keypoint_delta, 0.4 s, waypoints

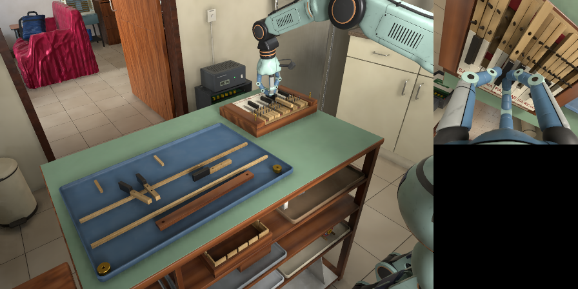R 188 511 1147, 10 99 5, -81 11 -58, 7, tips 0 -17 147, 6 6 145, -7 6 144. Base. Camera 1415, -3 55 84, 100 5 0

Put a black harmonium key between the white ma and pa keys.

R500509500494501496506499504t500512495i494493495m505494496 B500500500
